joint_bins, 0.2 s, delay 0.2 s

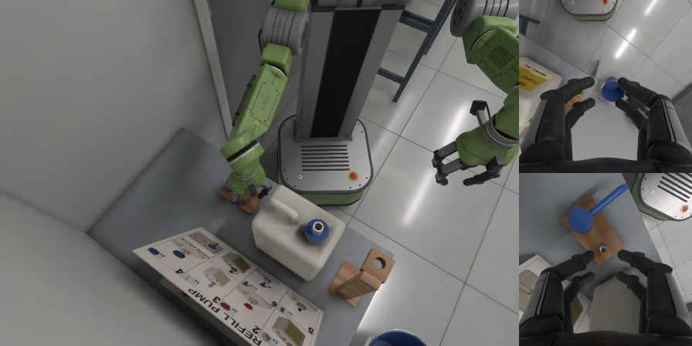R joints 20 -8 39 54 147 104 15, 451 -329 813, -1 0 -100, -38 92 1, 32, tips 19 -22 146, 18 25 146, -18 24 146, -18 -25 146. L joints -10 -10 66 59 116 152 34, 498 123 1030, 1 0 -100, 4 100 0, 32, tips 18 24 147, 18 -24 147, -18 -24 147, -18 24 147. Torso joints 831. Base. Camera 790 -267 1657, -43 -4 -90, 0 100 -4

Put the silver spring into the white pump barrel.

128 135 119 122 133 116 133 42 128 129 128 128 126 127 128 126 127 128 130 127 128 127 129 129 128 128 128 65 128 128 128 128 128 128 128 128 128 128 128 128 128 128 128 128
